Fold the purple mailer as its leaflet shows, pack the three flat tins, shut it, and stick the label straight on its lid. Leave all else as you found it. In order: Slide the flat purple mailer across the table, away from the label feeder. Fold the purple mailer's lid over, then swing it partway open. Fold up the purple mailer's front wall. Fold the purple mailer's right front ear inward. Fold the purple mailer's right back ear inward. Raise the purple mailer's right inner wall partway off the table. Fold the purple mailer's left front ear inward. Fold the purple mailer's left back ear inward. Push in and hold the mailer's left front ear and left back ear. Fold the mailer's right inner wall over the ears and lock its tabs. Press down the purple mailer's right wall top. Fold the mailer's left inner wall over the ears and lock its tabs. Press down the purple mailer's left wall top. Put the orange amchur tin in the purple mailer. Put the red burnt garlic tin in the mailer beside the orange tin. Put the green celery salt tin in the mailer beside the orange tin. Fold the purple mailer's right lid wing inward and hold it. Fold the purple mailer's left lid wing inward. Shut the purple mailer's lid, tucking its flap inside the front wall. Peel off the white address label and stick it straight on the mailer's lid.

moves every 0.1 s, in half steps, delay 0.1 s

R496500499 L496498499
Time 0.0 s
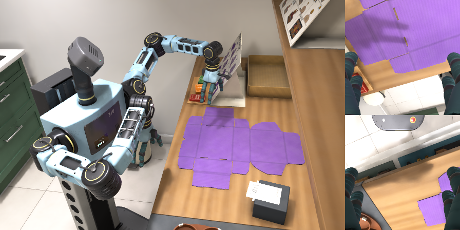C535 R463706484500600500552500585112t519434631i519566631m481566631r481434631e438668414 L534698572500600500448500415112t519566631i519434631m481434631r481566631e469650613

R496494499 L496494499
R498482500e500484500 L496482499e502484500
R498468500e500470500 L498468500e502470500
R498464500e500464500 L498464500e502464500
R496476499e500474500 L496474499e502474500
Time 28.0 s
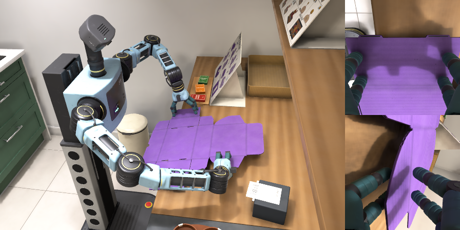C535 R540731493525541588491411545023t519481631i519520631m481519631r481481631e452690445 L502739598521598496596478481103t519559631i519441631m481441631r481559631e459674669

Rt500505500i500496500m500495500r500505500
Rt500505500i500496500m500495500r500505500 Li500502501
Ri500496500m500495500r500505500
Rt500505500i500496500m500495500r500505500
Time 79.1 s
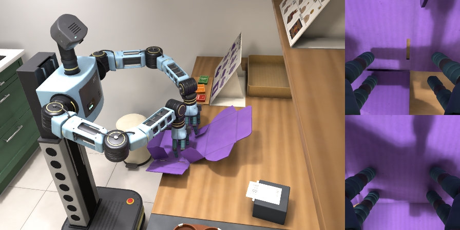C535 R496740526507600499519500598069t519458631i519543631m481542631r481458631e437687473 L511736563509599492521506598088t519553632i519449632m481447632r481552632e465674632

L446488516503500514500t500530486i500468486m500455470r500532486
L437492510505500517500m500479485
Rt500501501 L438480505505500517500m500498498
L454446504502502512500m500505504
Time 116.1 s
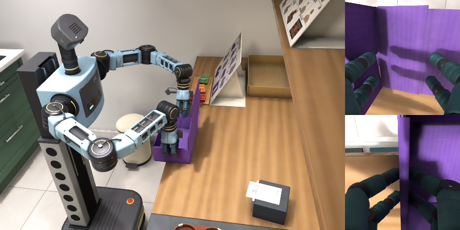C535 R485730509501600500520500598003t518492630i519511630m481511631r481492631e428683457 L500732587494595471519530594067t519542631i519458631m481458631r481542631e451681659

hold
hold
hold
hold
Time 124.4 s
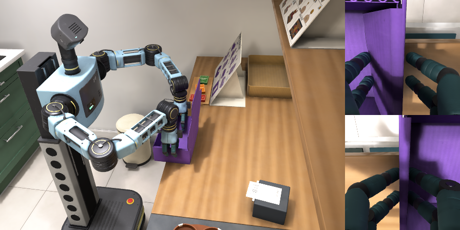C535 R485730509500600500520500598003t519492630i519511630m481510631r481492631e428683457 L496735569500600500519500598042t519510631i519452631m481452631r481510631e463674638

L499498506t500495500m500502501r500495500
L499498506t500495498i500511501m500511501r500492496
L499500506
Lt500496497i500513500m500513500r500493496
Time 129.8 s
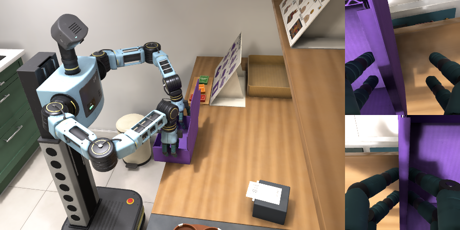C535 R485730509500600500520500598003t519492630i519511630m481510631r481492631e428683457 L499733569522598499539492592069t519542631i519457631m481457631r481542631e462672642

L498484490508532464500
L498486490510532464500
L498486490510532464500
L498486490510532466500
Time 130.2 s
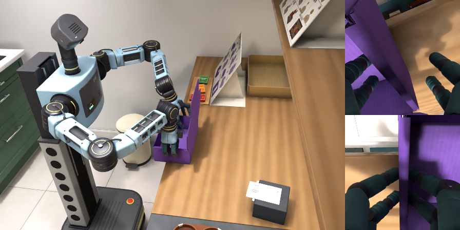C535 R485730509500600500520500598003t519492630i519511630m481510631r481492631e428683457 L499730567541591497552479583069t519542631i519457631m481457631r481542631e461671643

L496486491512534465500
L496486491514532467500e500486500
L494486491519532468500
L494486489521532470500
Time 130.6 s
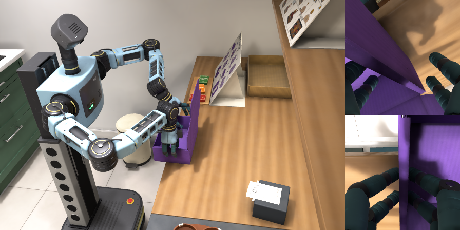C535 R485730509500600500520500598003t519492630i519511630m481510631r481492631e428682457 L499728566557582495561463570069t519542631i519457631m481457631r481542631e461669644

L492486489521532470500
L494488491524534475500
L497490492527534481500
L499494496528530489500
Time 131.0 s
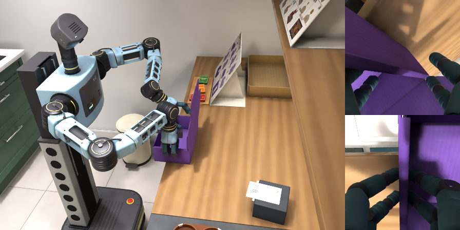C535 R485730509500600500520500598003t519492630i519511630m481510631r481492631e428682457 L499726564567574493565445552069t519542631i519457631m481457631r481542631e461667642

Rm500468480r500535473 L501500504525524493500
L503506508518516497500
L502512510
L501518508
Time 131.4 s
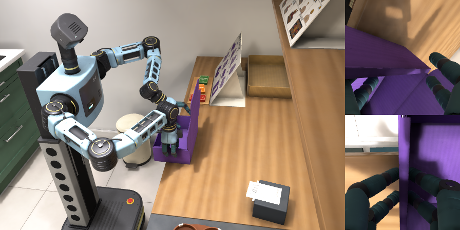C535 R485730509500600500520500598003t519492630i519511630m481511631r481492630e428682457 L499726565569573494569438538069t519542631i519457631m481457631r481542631e461666642

L499522504
L501526504i500501500
L500528502e503504493
L500524502e502506498
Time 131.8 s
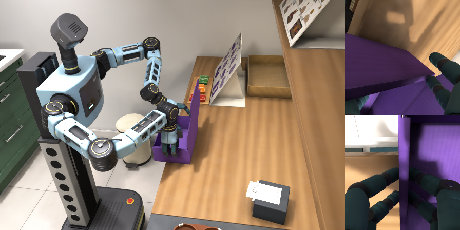C535 R485730509501600500520500598003t519492630i519511630m481511631r481492630e428682457 L499730566569572494569438538069t519542631i519457631m481457631r481544631e461667642

Le501502496
L501514504r500495501
Li500501500r500492501
Lr500490502
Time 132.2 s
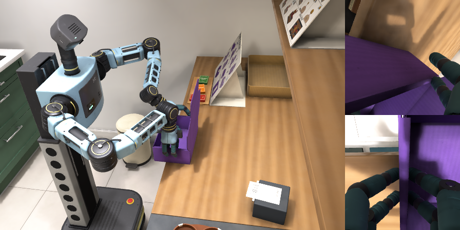C535 R485730509501600500520499598003t518492630i519511630m481511631r481492630e428683457 L499731565570571494568437537068t519542631i519458631m481457631r481549630e462667641

Lr500489502
L503506504t500508500i500493500m500492500r500496502
L502490500t500518500i500479500m500482500r500509503
L501472496t500518500i500476499r500511503
L501448492i500478497r500512501
L496430491i500483496r500507499
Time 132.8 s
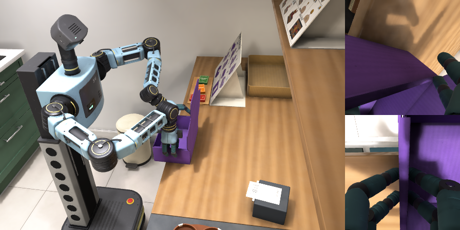C535 R485730509500600500520500598003t519492630i519511630m481511631r481492630e428683457 L499727565569572495569438538107t519560631i519437631m481441632r481559633e462666641

L497412492i500499499r500503498
L497404494i500505502e491454506
R498502500 L499414496i500508502m500499500r500500499
R502496500 L498432500502502502500
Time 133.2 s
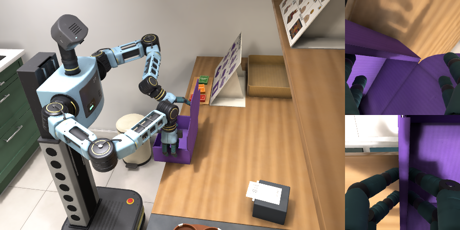C535 R485730509500600500520500598003t519492630i519511630m481511631r481492630e428683457 L499715564569573494569438537110t519561631i519435630m481440631r481561631e460659642

R516496497 L497456519504506509500
R533496492 L495472540507512517500
R545496492500498500500 L493484560509518525500
R553496490 L491488573512522530500
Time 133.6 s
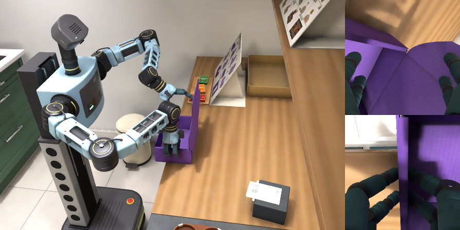C535 R488730508500600500519500598003t518492630i519511630m481511631r481492630e430682459 L499708567564577494574441533106t519561631i519439631m481439631r481561631e457657648

R557498490 L490488581512524534500
R557498488 L491488583512526534500
R553498488 L490486581512526534500
R545498490 L490488581513526536500
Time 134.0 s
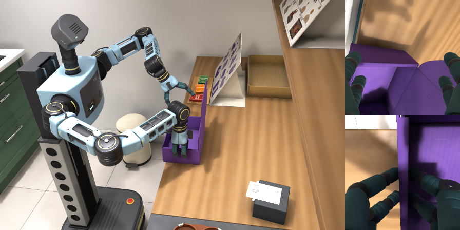C535 R497730506499600500518500598003t518492630i519511630m481511631r481492630e434681464 L497706580548587491587454519106t519561631i519439631m481439631r481561631e449658660

L490488581513524536500
R514498497 L491488581513524536500e473498527
L492488581515524536500
R500498500500498498500 L491488581515524536500
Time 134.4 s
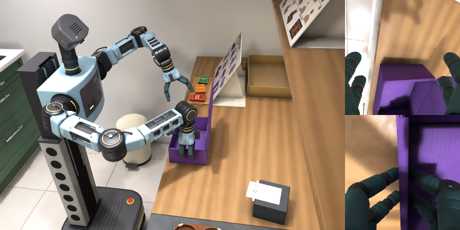C535 R502730505499600500518500598003t518492630i519511630m481511631r481492630e436680467 L495705593529595492596471503106t519561631i519439631m481439631r481561631e444658666

R498500498 L492488581515526536500
L492488579512524534500
L492490569512522530500
L493492552511516524500
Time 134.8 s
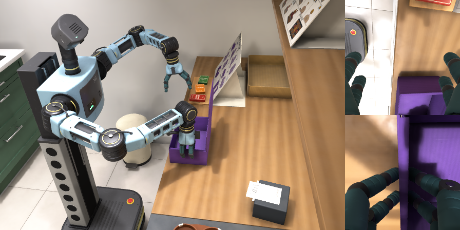C535 R502730505500600500518500598003t518492630i519511630m481511631r481492630e436680467 L494703606509600496599491488106t519561631i519439631m481439631r481561631e442659668

L494494534
L497498515505504507500
L497498505
hold
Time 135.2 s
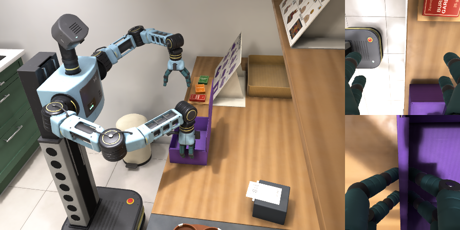C535 R502730505500600500518500598003t518492630i519511630m481511631r481492630e435680467 L493702612500600499598500482106t519561631i519439631m481439631r481561631e442659668

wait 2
Rt500518491i500469479m500469481r500533476
Rt500509497i500484492m500484493r500518491
Rt500499500i500501500m500501500r500499500
Rt500498500i500502500m500502500r500498500
Rt500496500i500504500m500504500r500496500
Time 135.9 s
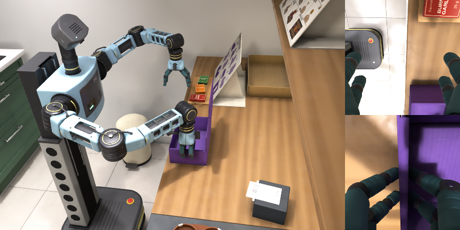C535 R502730505500600500518500598007t518490631i519513631m481513632r481490631e435680467 L493702612500600500598500482106t519561631i519439631m481439631r481561631e442659668

Rt500488500i500511500m500511500r500487500
Rt500474500i500527500m500525499r500472499
Ri500522500m500522499r500476500
Ri500514500m500515499
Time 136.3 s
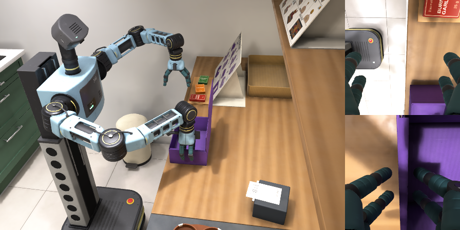C535 R502730505500600500518500598047t518469631i519532631m481531631r481470631e435680467 L493702612500600500598500482106t519561631i519439631m481439631r481561631e442659668

Rt500495500r500494500
hold
R498484500
R498464500
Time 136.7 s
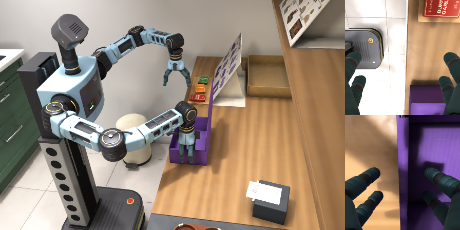C535 R502730505500600500518500598056t518464631i519536631m481537631r481464631e436680467 L493702612500600500598500482106t519561631i519439631m481439631r481561631e442659668

R491438498500496498500
R482420491501490496500
R468422483501478492500
R455440476502468487500
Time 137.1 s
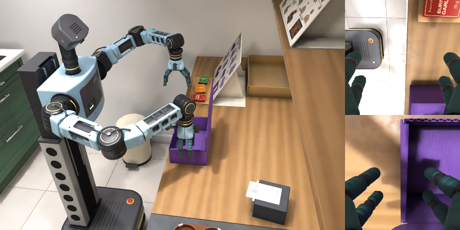C535 R500719504502600500513499599056t518464631i519536631m481537631r481464631e434676464 L493702612500600500598500482106t519561631i519439631m481439631r481561631e442659668

R446460471503460485500
R439474468503456485500
R437480467501454486500
R437482467501452486500
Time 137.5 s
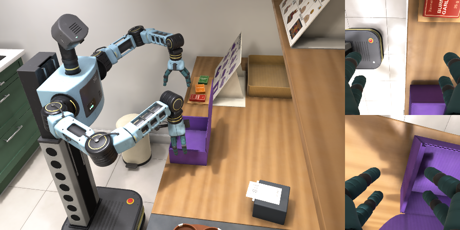C535 R492713500511599503490498599056t518464631i519536631m481537631r481464631e426676453 L493702612500600500598500482106t519561631i519439631m481439631r481561631e442659668

R437484469501452484500
R437484469503452483500
R437486469503454485500
R439484466503454485500
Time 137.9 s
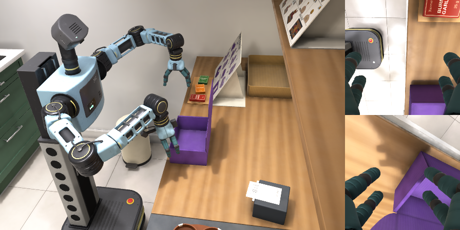C535 R483710495520598508464500593056t518464631i519536631m481537631r481464631e414676443 L493702612500600500598500482106t519561631i519439631m481439631r481561631e442659668

R439486468503454485500
R439484468503452483500
R439484468501452484500
R439484466501454484500
